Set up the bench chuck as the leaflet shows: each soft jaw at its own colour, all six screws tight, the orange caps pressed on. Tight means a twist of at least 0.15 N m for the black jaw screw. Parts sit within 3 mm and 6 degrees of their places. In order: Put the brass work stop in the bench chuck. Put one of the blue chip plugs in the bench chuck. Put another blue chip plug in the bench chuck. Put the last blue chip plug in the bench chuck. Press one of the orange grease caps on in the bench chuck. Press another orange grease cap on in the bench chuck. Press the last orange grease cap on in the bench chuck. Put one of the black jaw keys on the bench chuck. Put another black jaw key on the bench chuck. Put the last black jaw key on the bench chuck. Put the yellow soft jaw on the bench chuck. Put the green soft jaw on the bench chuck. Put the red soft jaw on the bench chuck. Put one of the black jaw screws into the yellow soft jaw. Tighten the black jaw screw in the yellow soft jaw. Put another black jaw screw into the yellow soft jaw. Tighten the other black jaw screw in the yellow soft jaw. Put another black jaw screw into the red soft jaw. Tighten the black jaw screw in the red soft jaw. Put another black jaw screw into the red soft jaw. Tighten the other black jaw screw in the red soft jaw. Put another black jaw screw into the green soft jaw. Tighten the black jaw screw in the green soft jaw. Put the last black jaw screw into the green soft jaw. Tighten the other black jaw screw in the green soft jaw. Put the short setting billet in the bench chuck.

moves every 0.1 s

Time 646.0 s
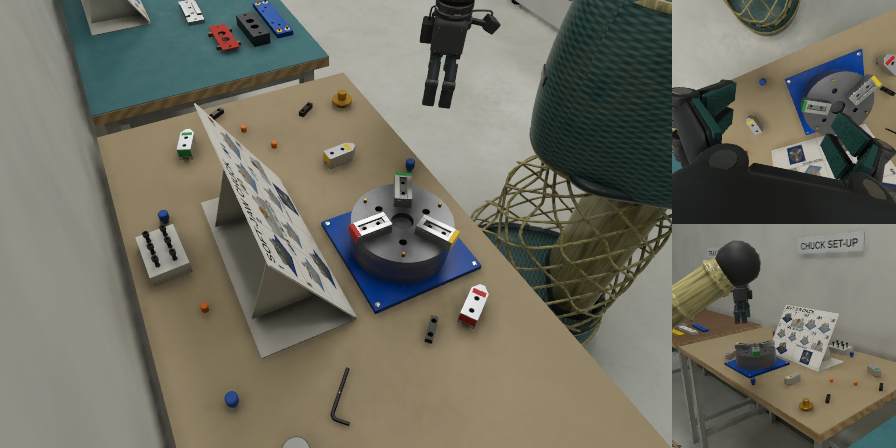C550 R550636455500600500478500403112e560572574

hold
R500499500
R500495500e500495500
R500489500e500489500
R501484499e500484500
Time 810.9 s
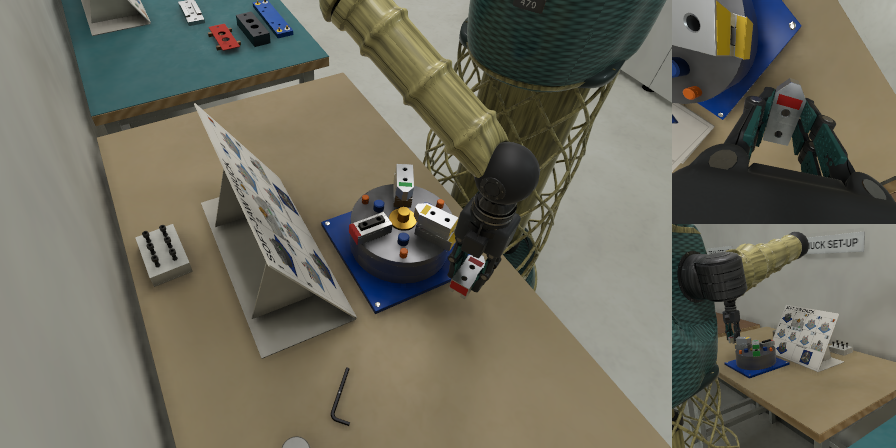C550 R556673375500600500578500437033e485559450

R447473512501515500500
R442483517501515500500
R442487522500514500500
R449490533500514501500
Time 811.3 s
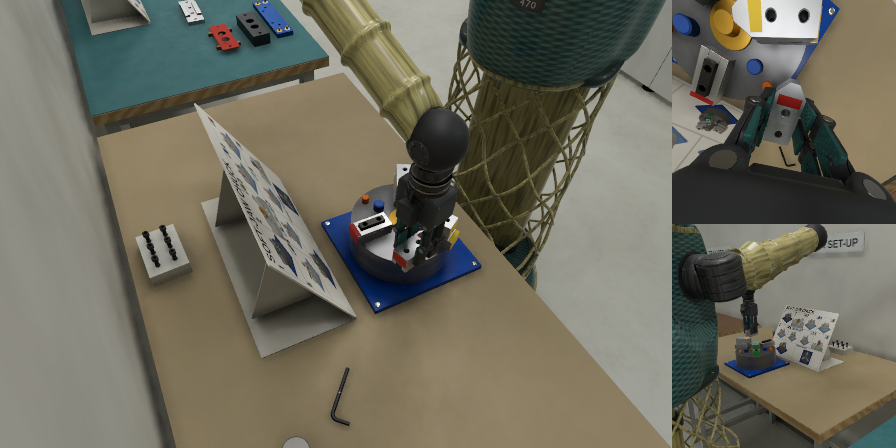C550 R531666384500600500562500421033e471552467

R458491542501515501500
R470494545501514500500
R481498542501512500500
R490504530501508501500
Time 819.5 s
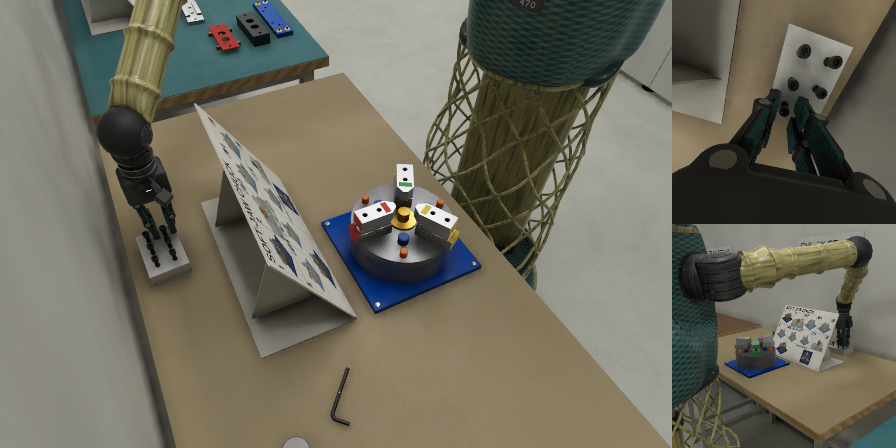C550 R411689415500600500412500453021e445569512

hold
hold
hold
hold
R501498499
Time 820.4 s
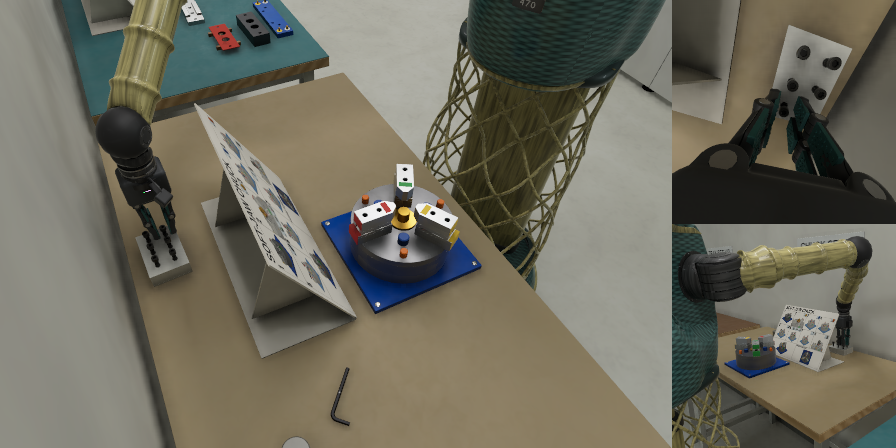C550 R411689415500600500412500453021e445569512

hold
R501499500
hold
hold
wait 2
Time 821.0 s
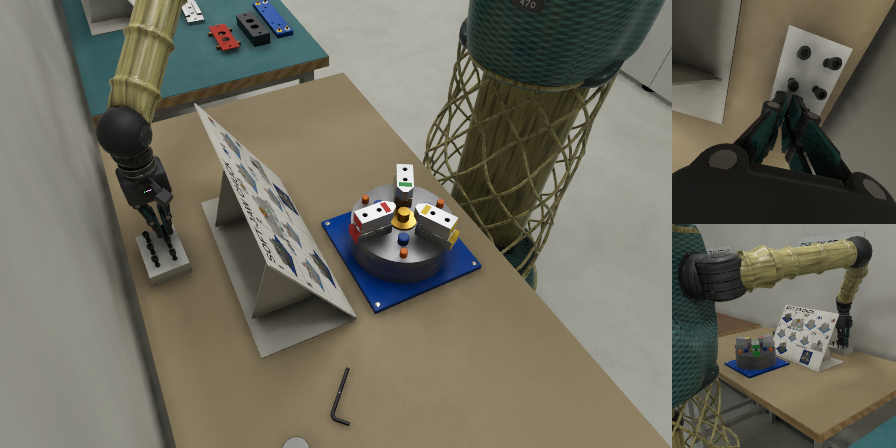C550 R411689415500600500412500453006e445569512

hold
R500491500
R500481500
R501465500500499500500
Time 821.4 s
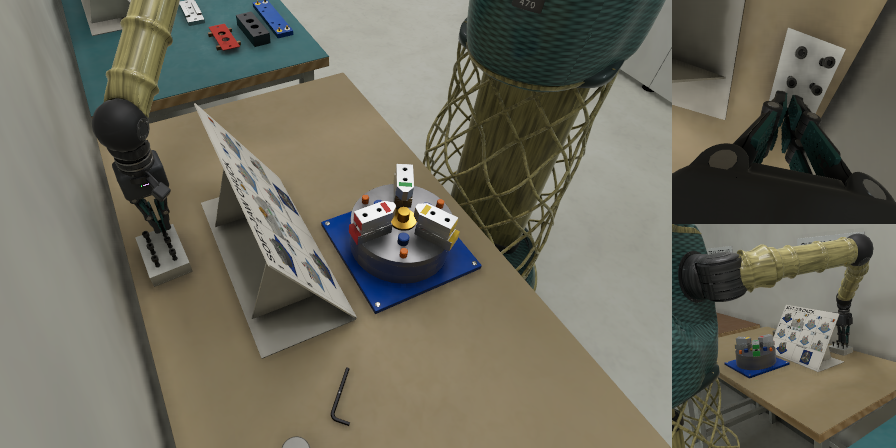C550 R411684415500600500412500453006e445567513

R502452500500496500500
R504440500500490500500
R505435500501483500500
R507432499501476500500
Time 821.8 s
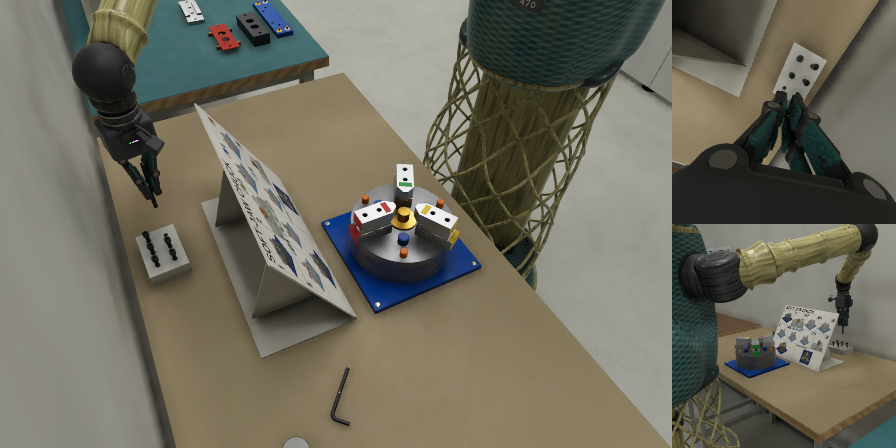C550 R412657415499600499423499437006e445555520

R509432498501471500500
R514433499501469500500
R519435499501469500500
R525439498501468500500
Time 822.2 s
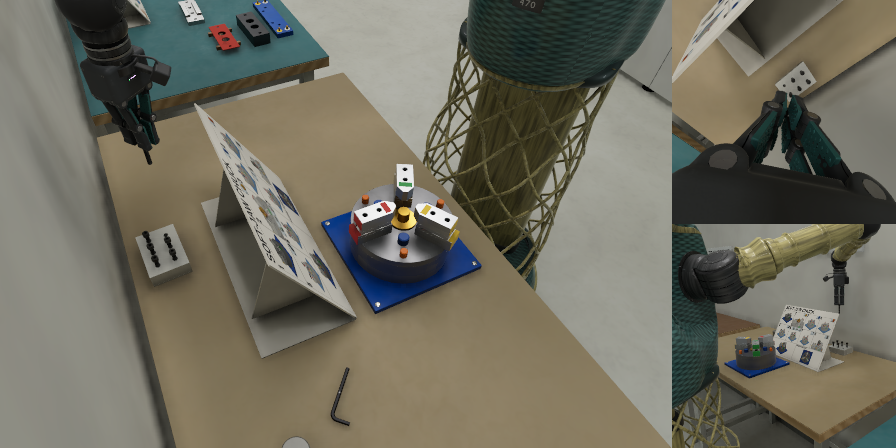C550 R418629414499600499459499409006e446543527

R532446497501468499500
R540459496501468499500
R546473496500469500500
R552488496500468500500
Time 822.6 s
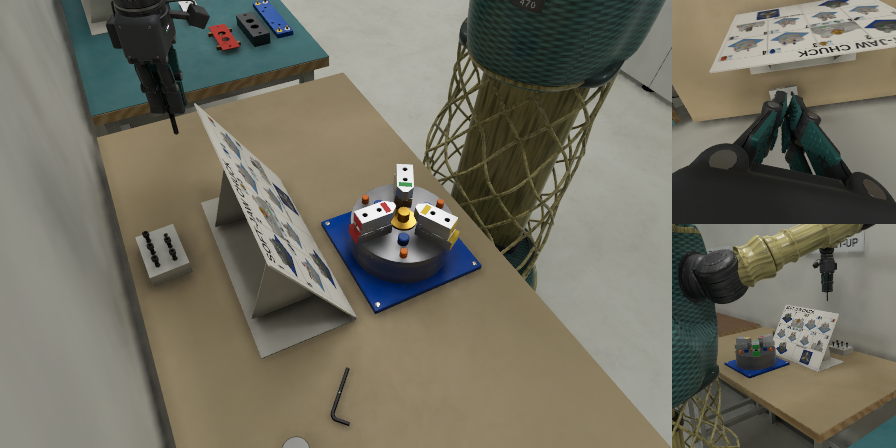C550 R436613413499600499506499400006e448536531

R557501496501468499500
R562512495501468499500
R564519495500469499500
R565522495500469499500
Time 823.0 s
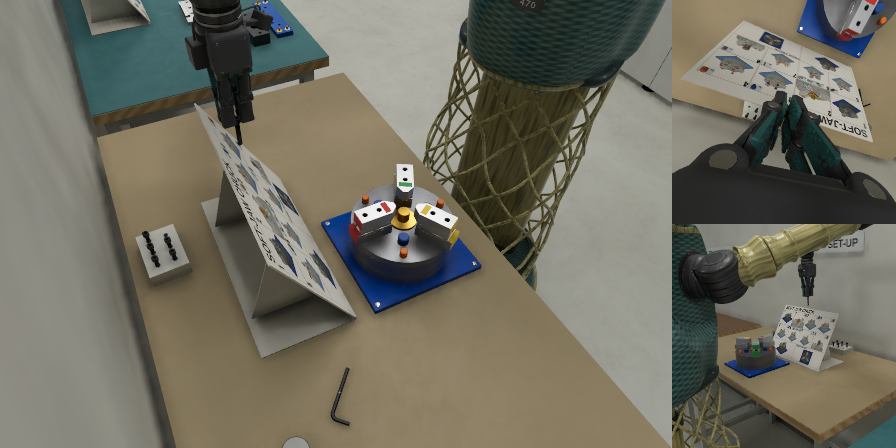C550 R463619410500600500552500414006e449536528

R565522496500468499500
R565522495500468499500
R565522495500469500500
R565523495500469500500
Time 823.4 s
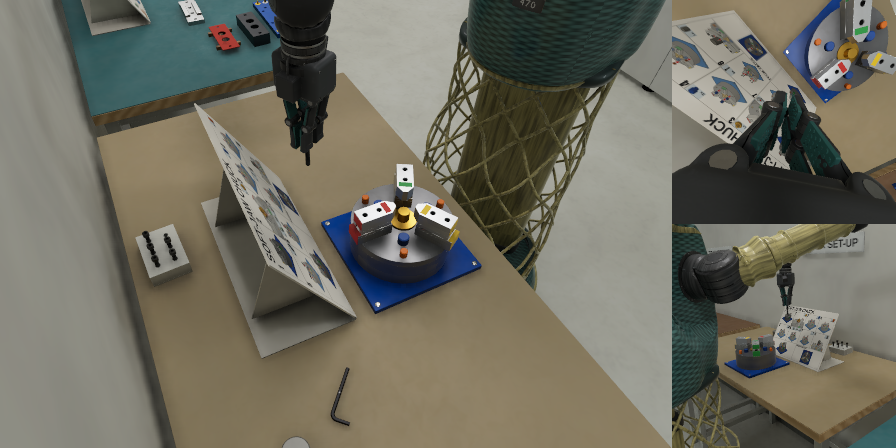C550 R491629408499600500586501449006e450537518

R565522496500468499500
R564522496500468499500
R564523496500469499500
R564524495500469499500
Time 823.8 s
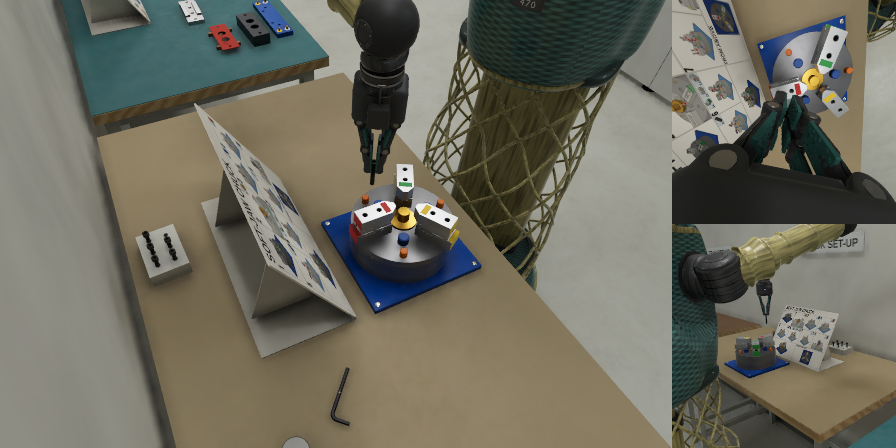C550 R519639406500600500600500494006e455539502

R562523495500469500500
R557523496500471500500
R548522497500474499500
R533518498499481499500
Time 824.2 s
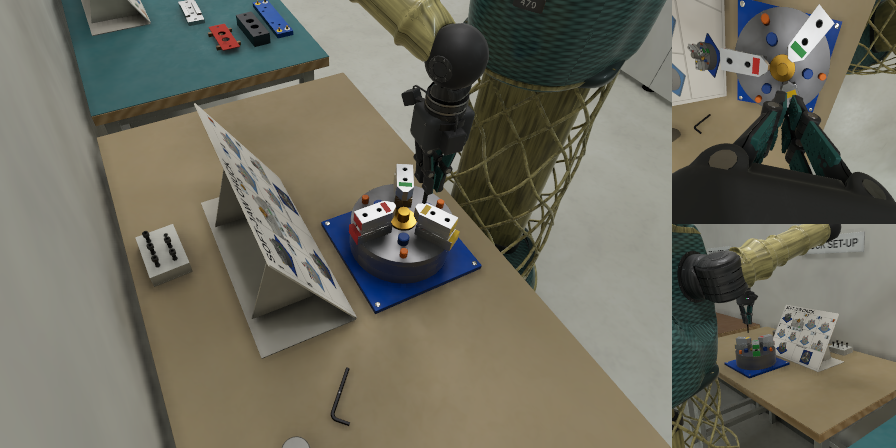C550 R542649404500600501593500536006e463544483

R519513499499488499500
R508507500
hold
R500500500500500500500
hold
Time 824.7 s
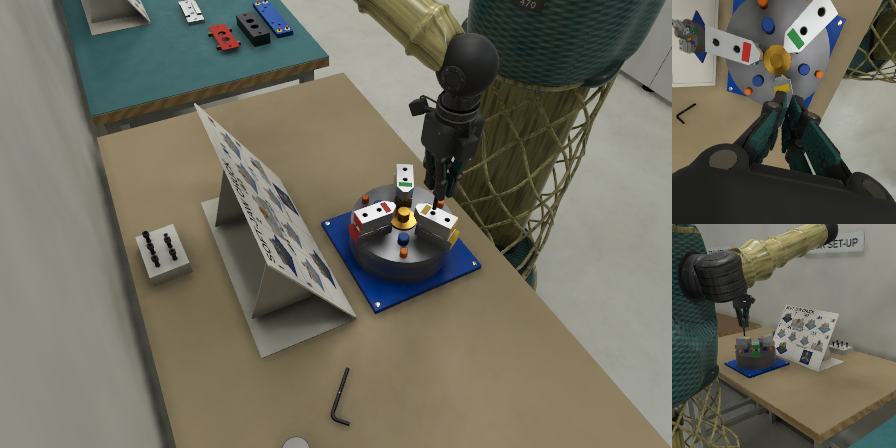C550 R545651404500600500591500542006e464546479

hold
hold
hold
R500500500
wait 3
R501502500
R502505499
R501506499
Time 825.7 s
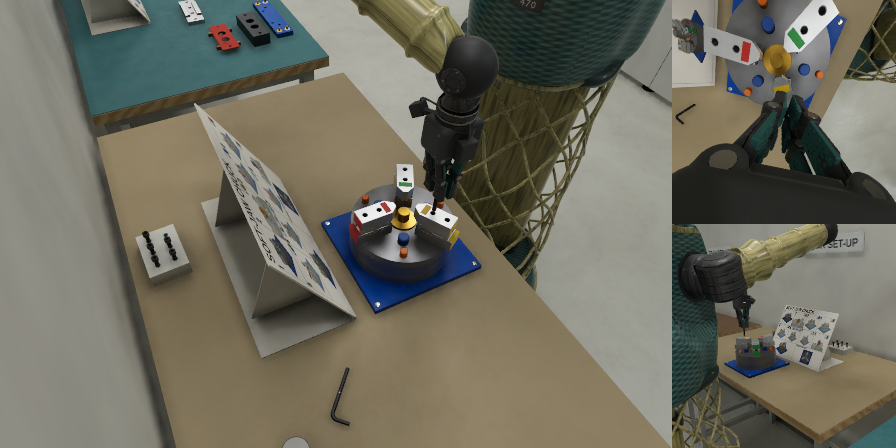C550 R546653404500600500591500542006e464547479

R501505500
R501505500
R501505500
R500505500
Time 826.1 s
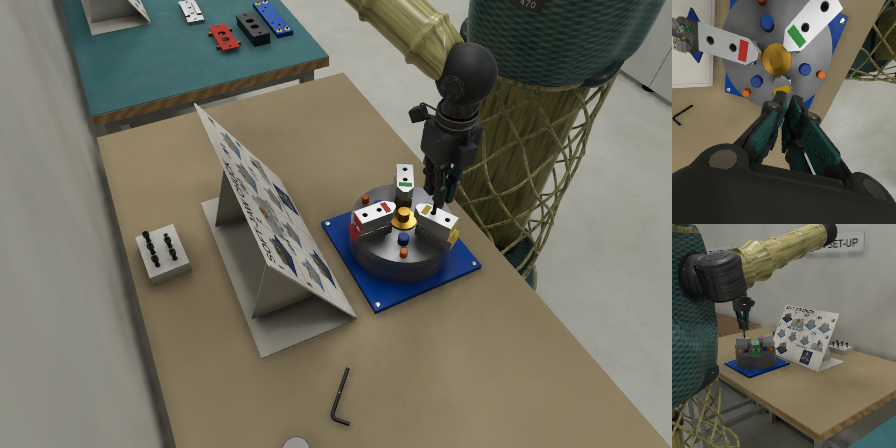C550 R546655404500600500591500542006e465548478

R500506500
R500506500
R500505500
R500505500
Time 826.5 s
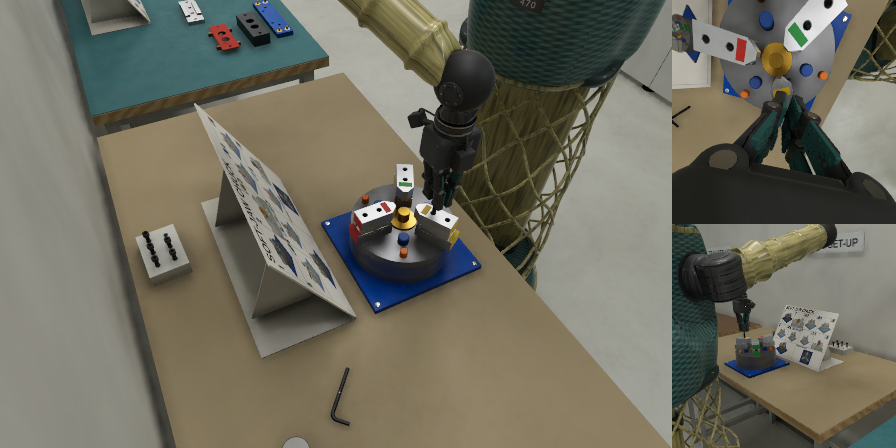C550 R546658404500600500591500542006e465549477

R501505500
R501505500
R500505500
R500506500
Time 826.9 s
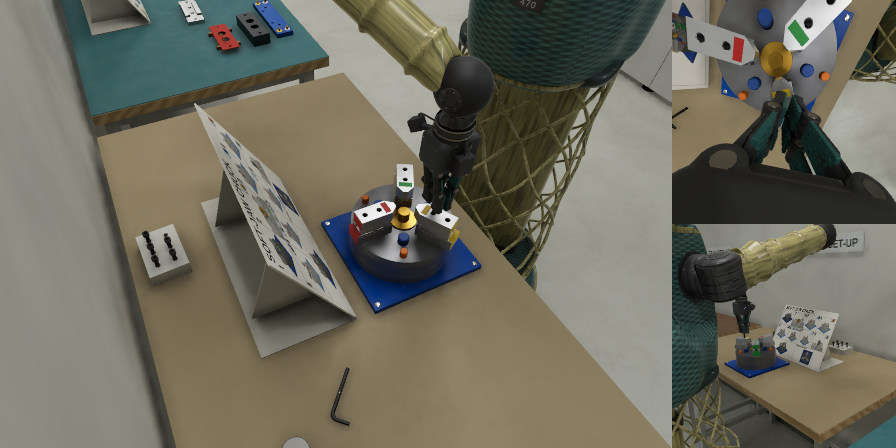C550 R546660404500600500591500542006e465550476

R500506500
R500505500
R501505500
R501505500
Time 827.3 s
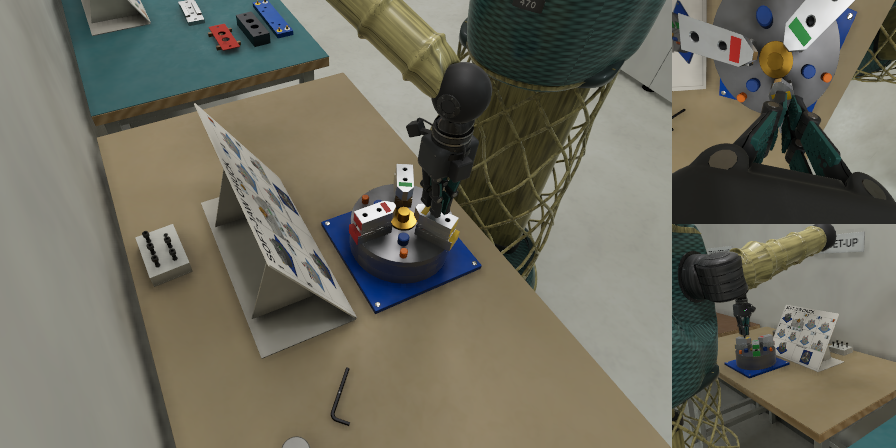C550 R546663404500600500591500542006e465552476

R500505500
R500504500
R500502500
hold
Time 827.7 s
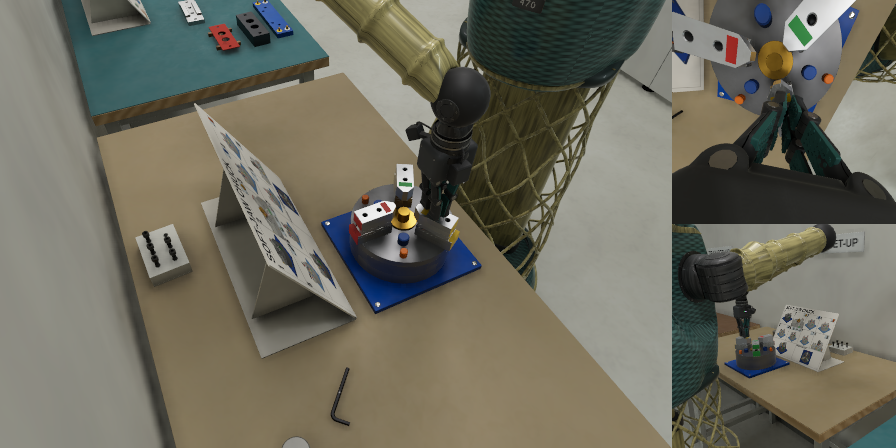C550 R546664404500600500591500542006e465553475

hold
R501500500500511500500
R501500500500524500500
R501500500500536500500e501500499
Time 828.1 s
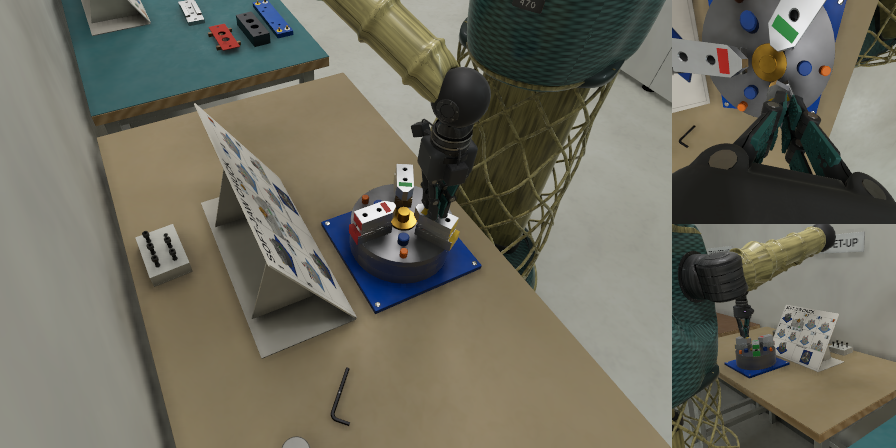C550 R546664404500600500598500519006e465552475

R501500500500545500500
R501500500500549500500
R501500500500549500500
R501500500500549500500
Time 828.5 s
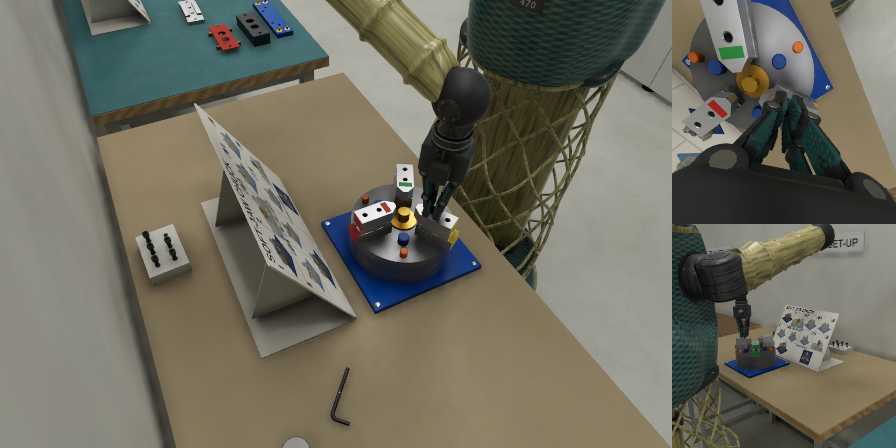C550 R546664404499600500585500447006e466551474

R501500500500549500500e500499500
R501500500500549499500
R501500500500549499500
R501500500500549500500
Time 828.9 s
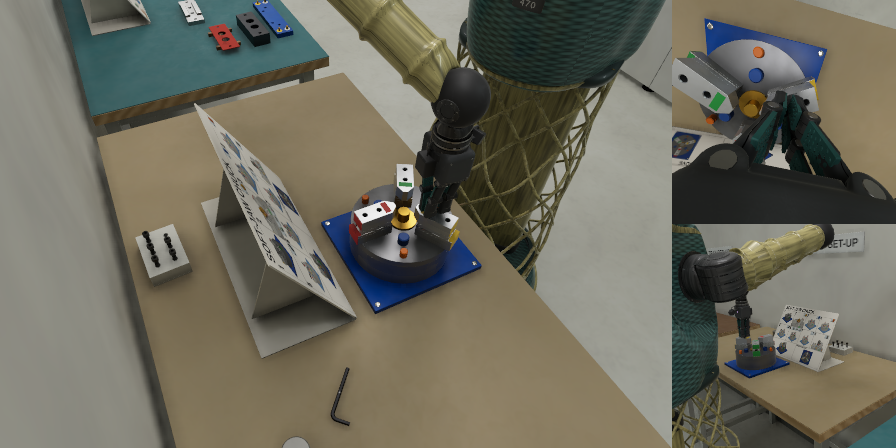C550 R546664404500600500526500403006e466550474

R501501500500549500500
R501501500500549500500e501498499
R501501500500549500500
R501501501500549500500
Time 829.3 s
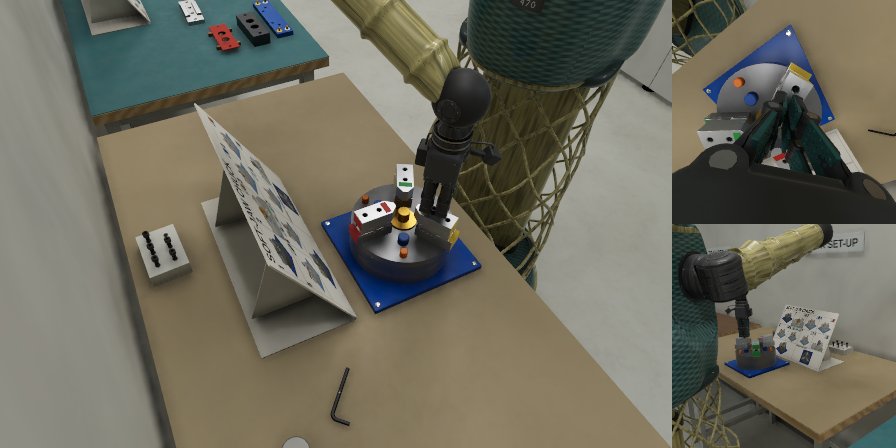C550 R546664404499600500453500412006e467548474

R501501501500549500500
R501501501500549500500
R501501501499549500500e502497499
R501501501500549500500
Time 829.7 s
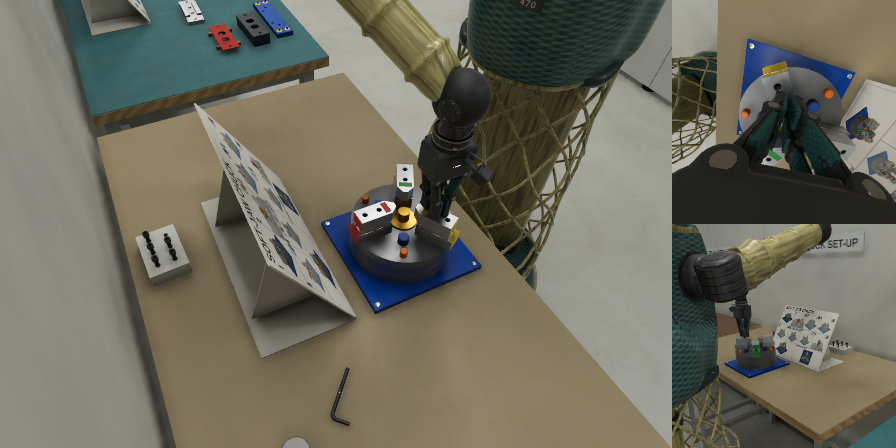C550 R545665404499600500405499468006e469546473

R501501500500549499500
R501501500500549499500
R501501500500549500500
R501501500500550500500e503496498
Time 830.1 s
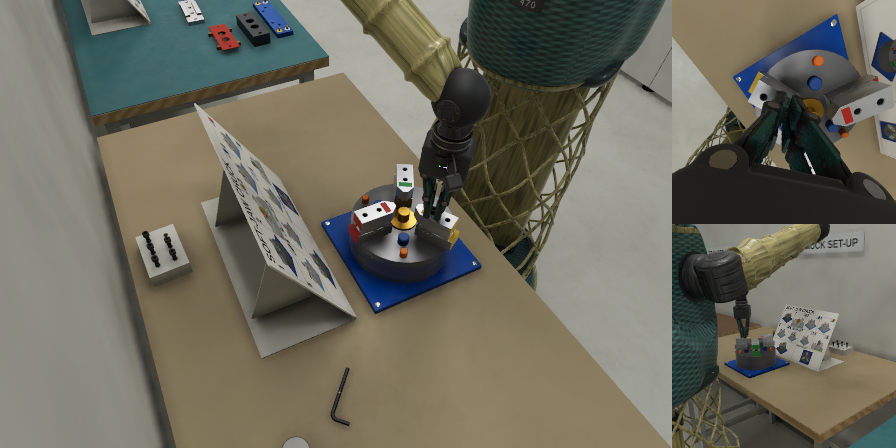C550 R545665404499600500409499542006e470543472

R501501500500551500500
R501501500500552500500
R501501500500552500500
R501501500500552500500
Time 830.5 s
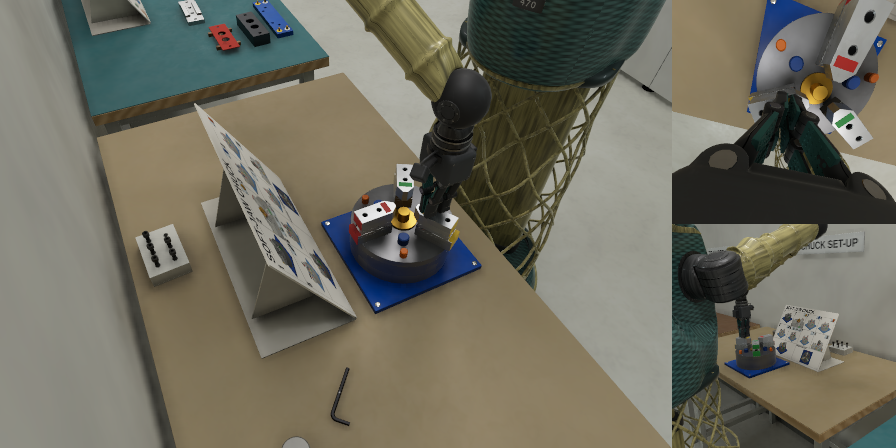C550 R545665404499600501466499594003e472540471

R501500500500550500500e504494498
R501500500500542500500
R501500500499531500500
R501500500499517500500
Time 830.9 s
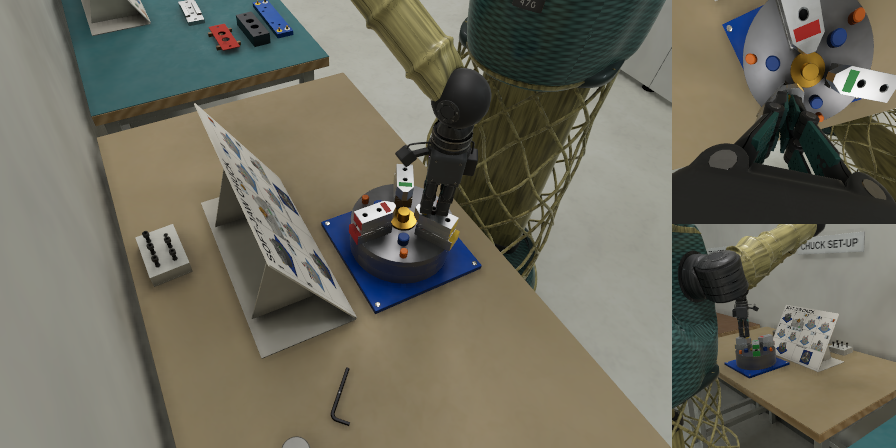C550 R545665404499600500522500598003e474537470

R501500500500506500500
hold
hold
R501500500500500500500
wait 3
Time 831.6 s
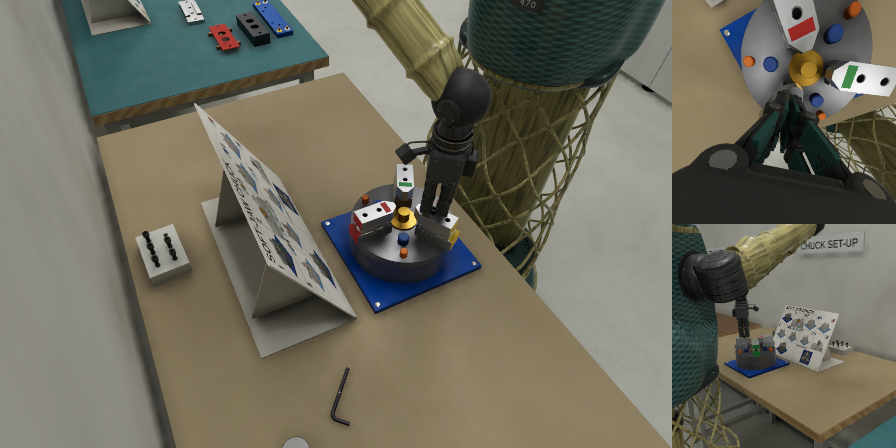C550 R545665404499600500525500597003e474537470

R501500500500488500514
R501500500500475500512
R501500500500463500500
R500500500500453500500
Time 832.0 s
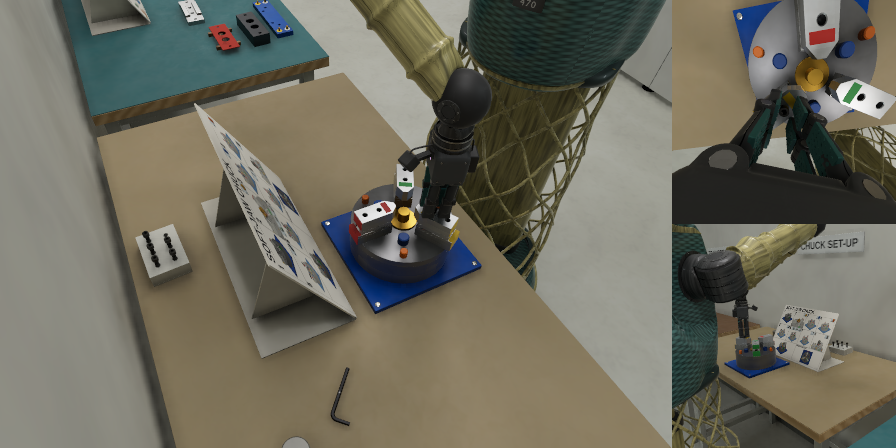C550 R546665404499600500491500600018e473538471

R500500500500450500500
R500500500500450500500
R500500500501450500500e494510502
R500500500500450500500
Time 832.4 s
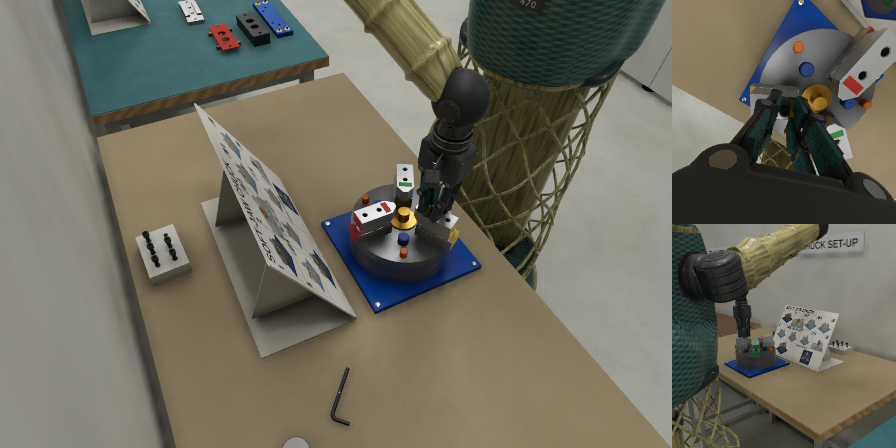C550 R546665404500600500424499565018e471542472

R500500500500450500500
R500500500500450501500
R500500500500450500500
R501500500500450500500
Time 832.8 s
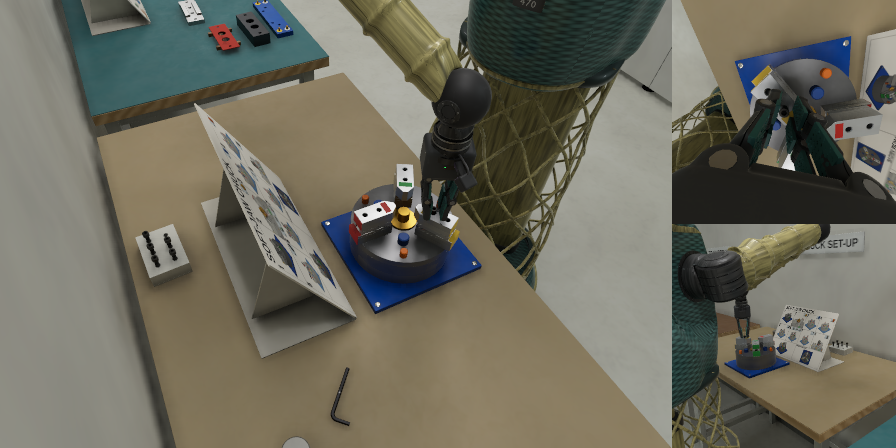C550 R546665404499600500400499494018e469544473

R500500500500451500500e496508502
R500500500500450500500
R500500500500450500500
R501500500500450500500
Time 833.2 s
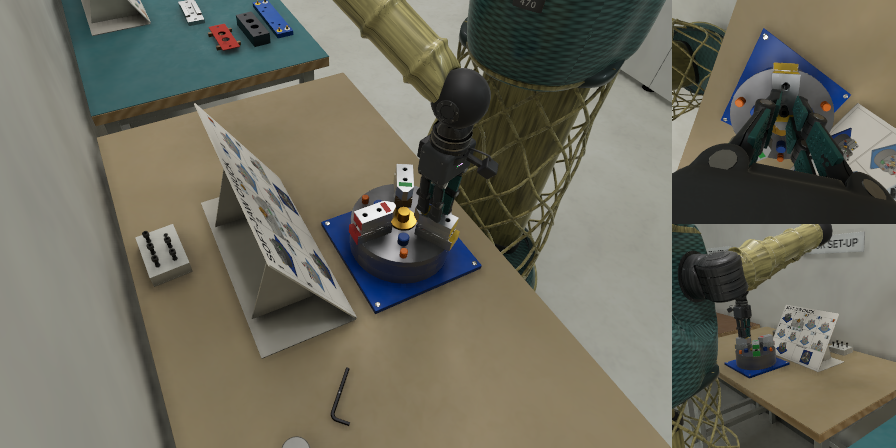C550 R546665404500600500432500427018e468547473

R501500500500450500500
R500500500500450500500
R500500500500450500500e496508502
R500499500500450500500
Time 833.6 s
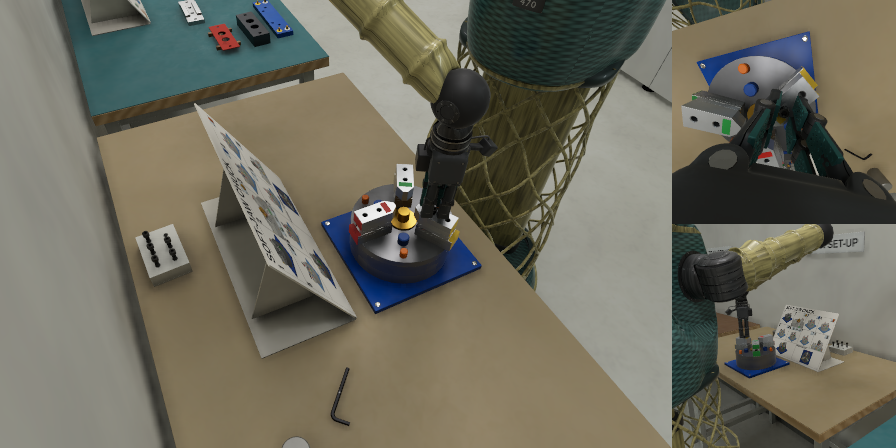C550 R546665404500600500502500400018e466549474

R500500500500450501500
R501500500500450501500
R501500500500451500500
R500500500500451500500
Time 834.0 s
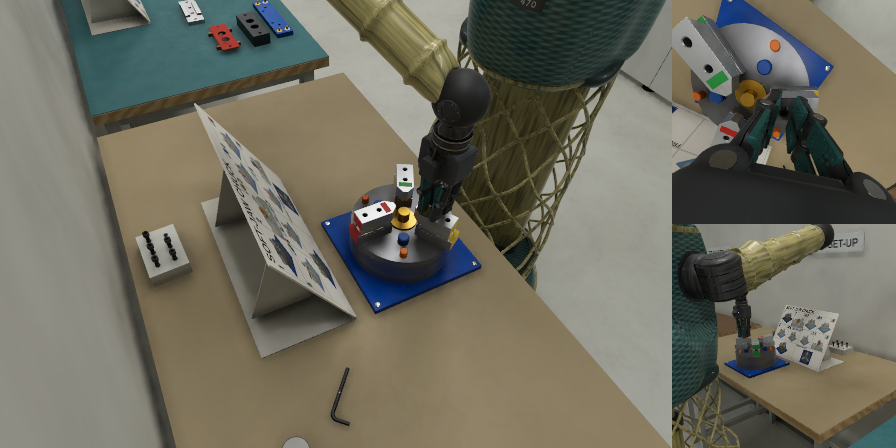C550 R546665404500600500570500429018e466551474

R500500500500450500500e498506501
R501500500500450500500
R501500500500451500500
R500499500500458501500
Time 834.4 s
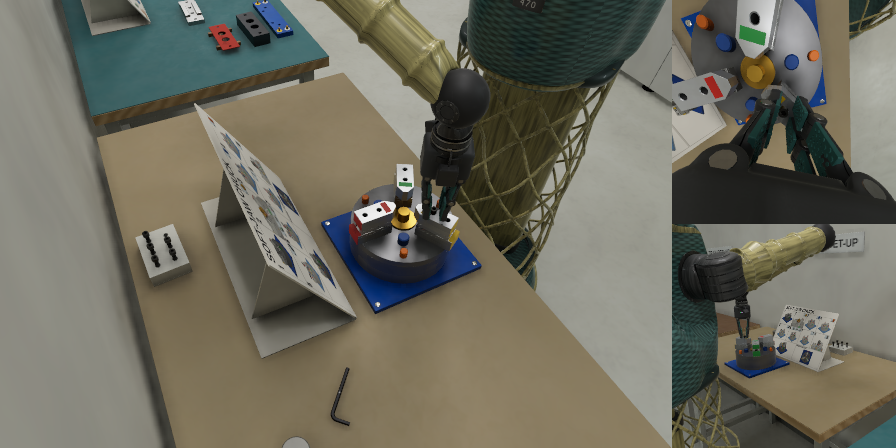C550 R546665404500600500600500497018e465552475

R500500500500468501500
R500500500500482500500
R500500500500494500500
hold
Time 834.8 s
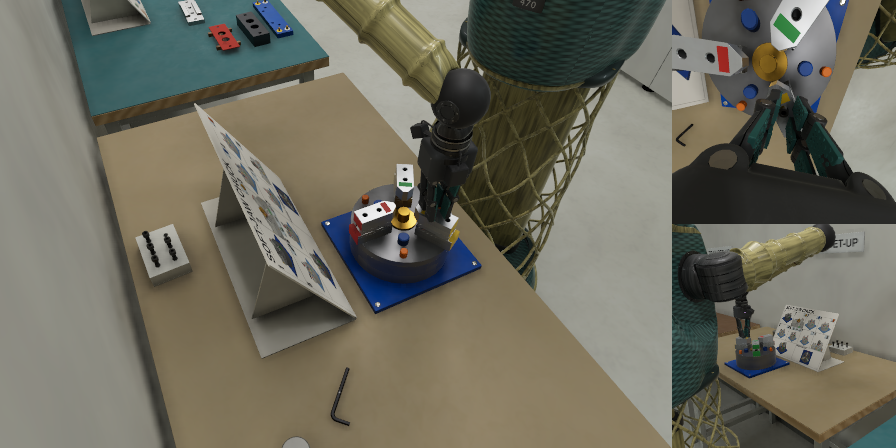C550 R546665404500600500596500528018e465552475

hold
R500499500500511500482
R500499500500524500500e500501500
R500500500500536500500
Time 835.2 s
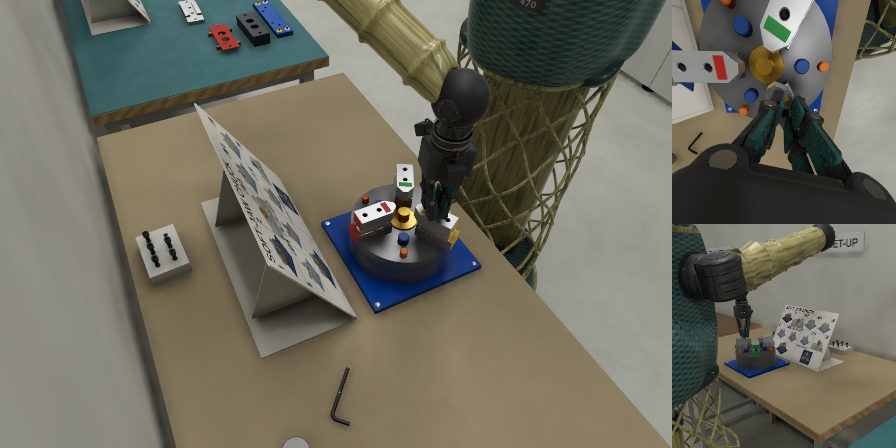C550 R546665404500600500599500511005e465552475

R501500500500545500500
R501500500500549500500
R501500500500550499500
R501500500500550499500e500500500
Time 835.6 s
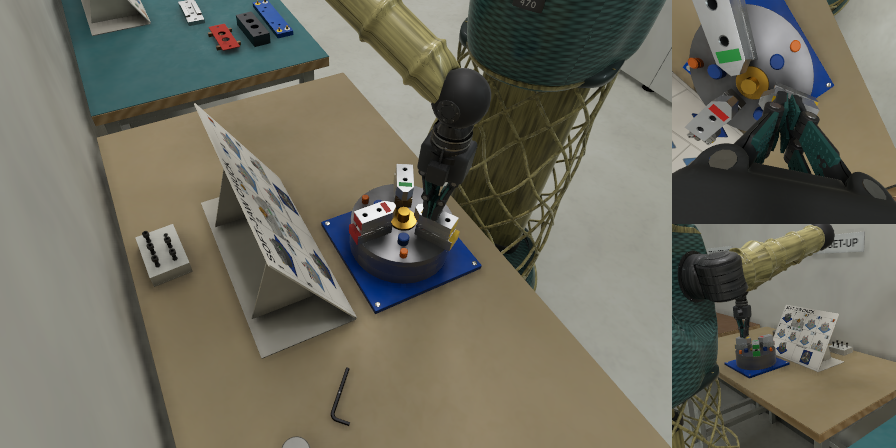C550 R546665404500600500582500442003e466551474

R501500500500550500500
R501500500500550500500
R501500500500550500500
R501500500500550500500
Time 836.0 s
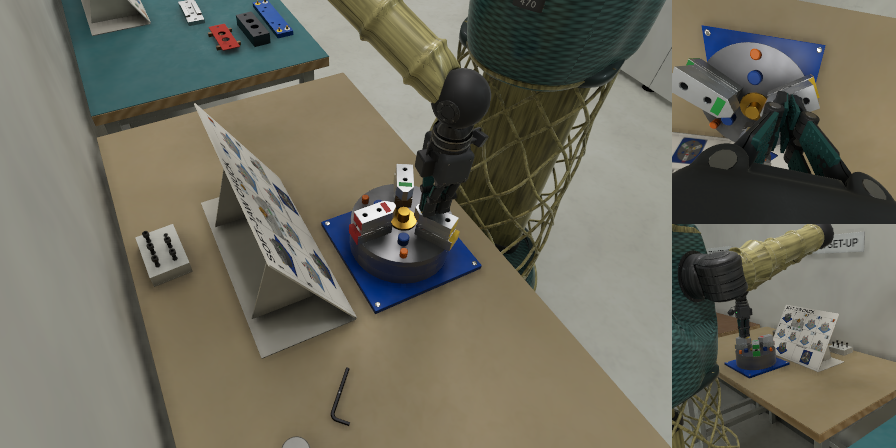C550 R546665404499600500519500402003e467549474

R500500500500550500500e501498500
R500500500500550500500
R501500500499550500500
R501500500499550500500
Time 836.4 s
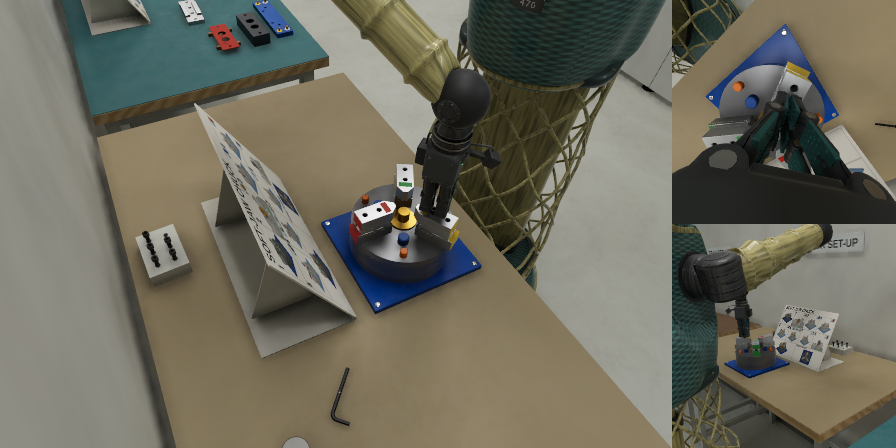C550 R546665404499600500445500416003e468547473

R501500500500550500500
R501500500500550499500e502497499
R501500500500550499500
R501500500500550500500e501498499
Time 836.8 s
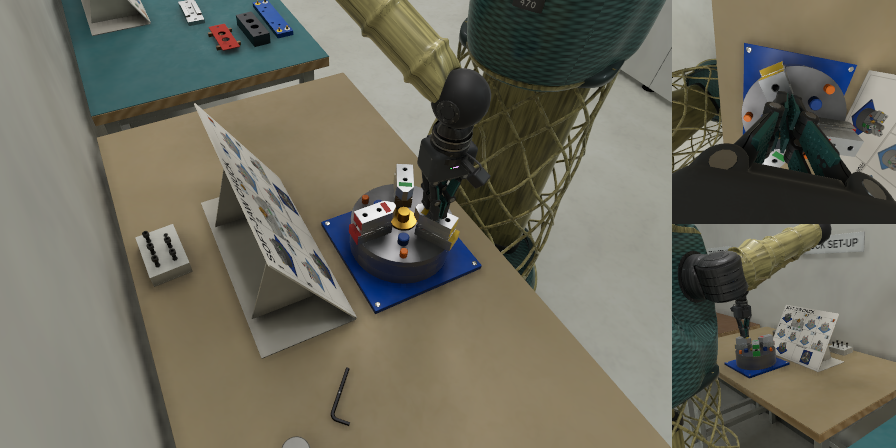C550 R546665404500600500402500478003e469545473

R501500500500550500500
R501500500500550500500
R501500500500550500500
R501500500500550500500
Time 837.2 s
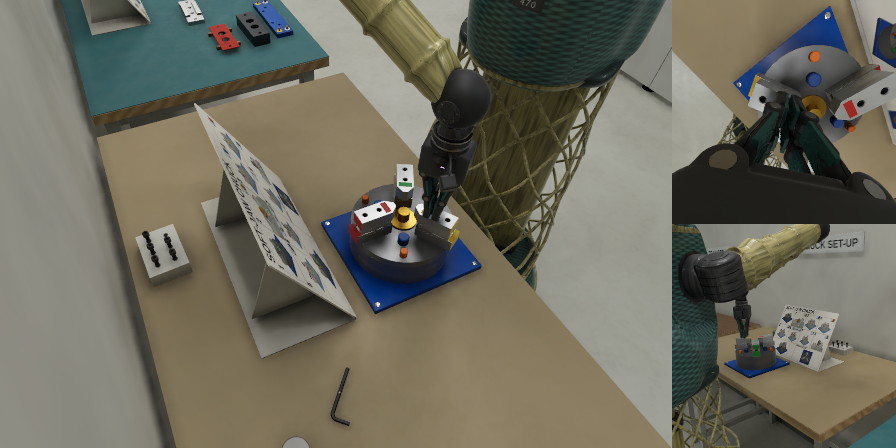C550 R546665404499600500415499552003e470543472

R501500500500550500500
R501500500500550500500
R501500500500550500500e504495498
R501500500500549500500
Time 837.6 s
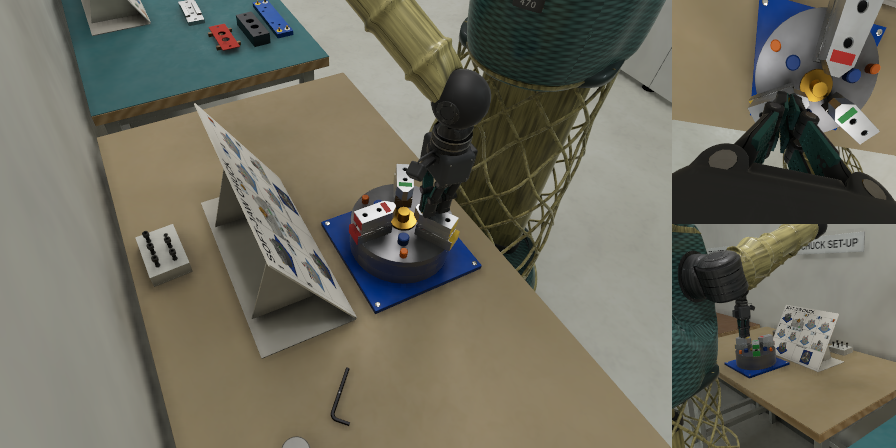C550 R545665404500600501475499597003e472540471

R501500500500542500500
R501500500500532500500
R501500500500518500500
R501500500500506500500
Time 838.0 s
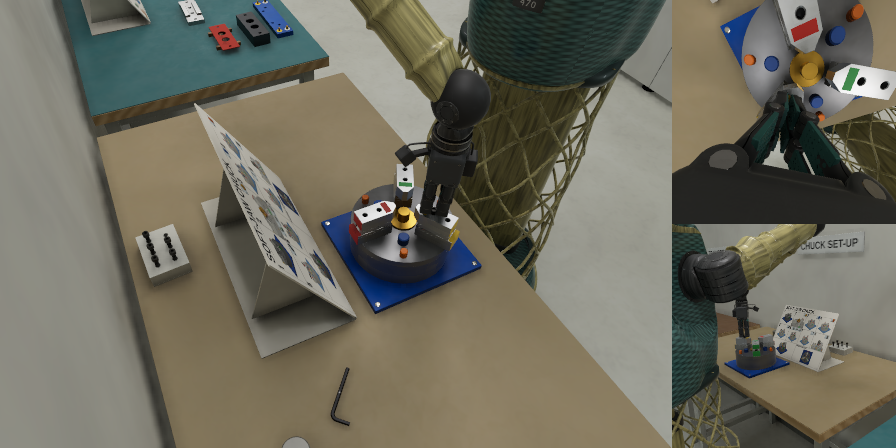C550 R545665404500600501523500597003e474537470

hold
hold
R501500500500488500514
R501500500500476500512
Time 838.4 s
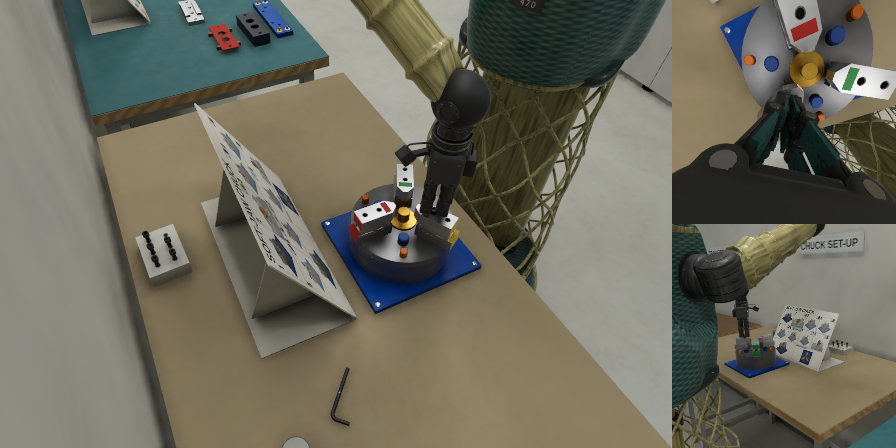C550 R545665404500600501517500598003e474537470

R500500500500464500500
R500500500500454500500
R500500500500450500500e493511503
R500500500500450500500
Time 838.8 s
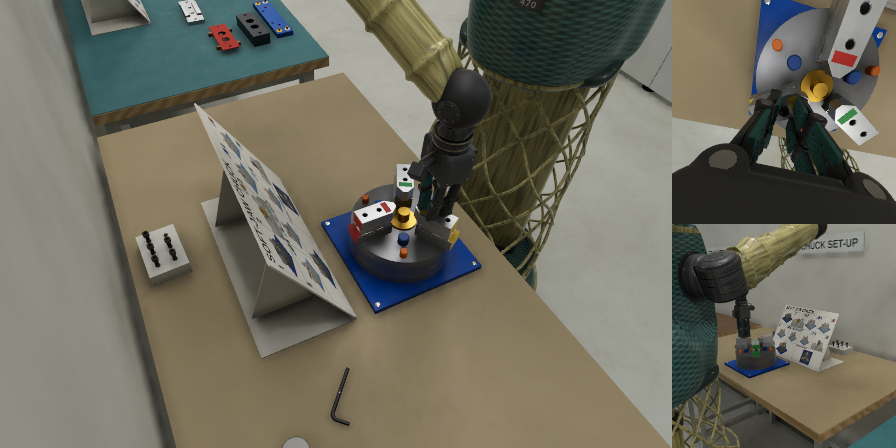C550 R546665404499600501455499589018e472541471

R500500500500450500500
R500500500500450500500
R500500500500450500500
R500500500500450500500
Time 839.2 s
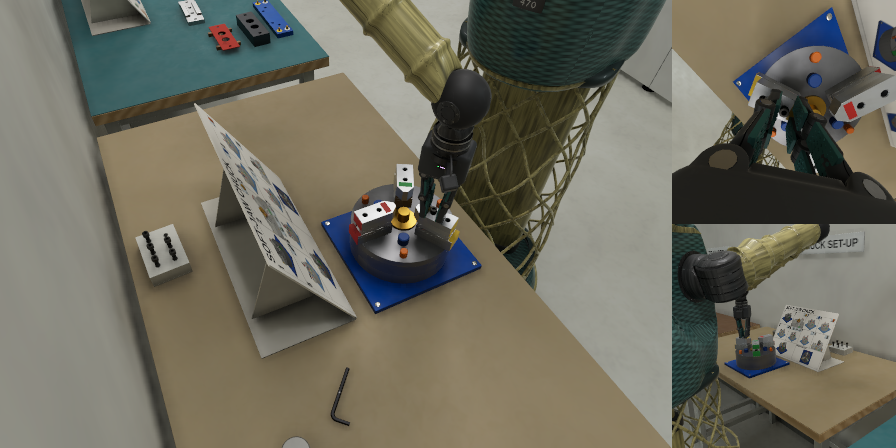C550 R546665404499600500405499532018e470544472

R500500500500450500500
R501500500500450500500
R501500500500450500500
R501500500500450500500e496507502
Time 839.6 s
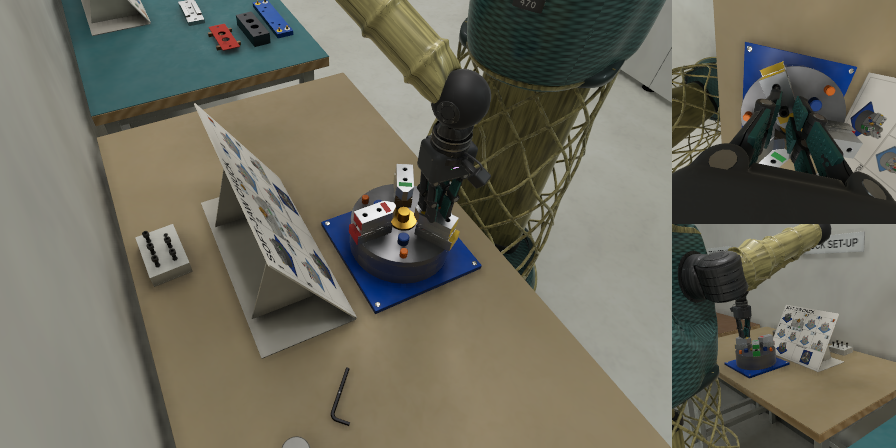C550 R546665404499600500409500458018e469546473

R500500500500450500500
R500500500500450500500
R500500500500450500500
R500500500500450500500
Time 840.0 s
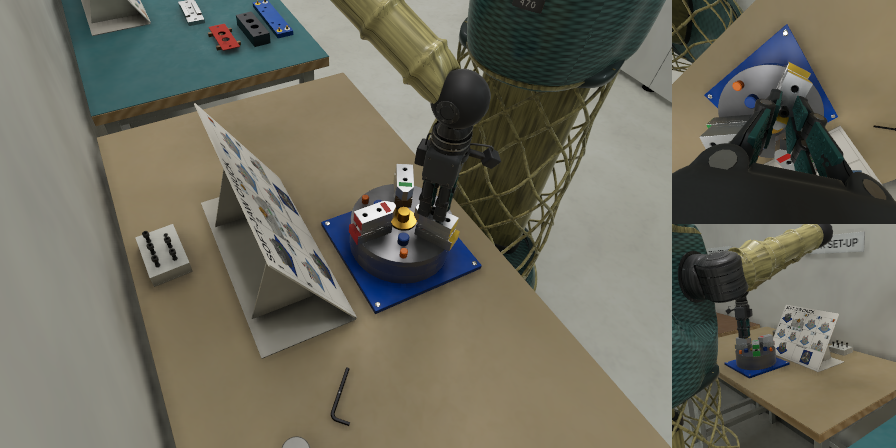C550 R546665404500600500464500407018e467548474

R500499500500450500500e496508502
R500499500500450500500
R500500500500451500500
R501501500500450500500
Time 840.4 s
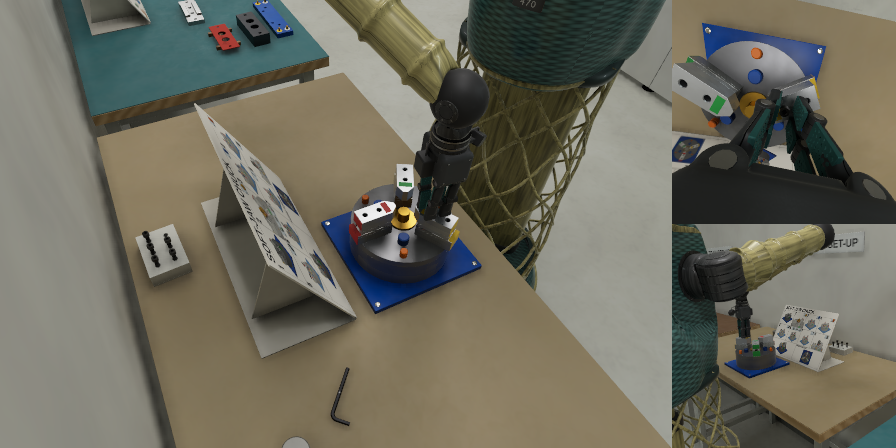C550 R545665404500600500539500408018e466550474

R501500500500450501500
R501500500500450501500
R501500500500450500500
R500500500500450500500e497506502
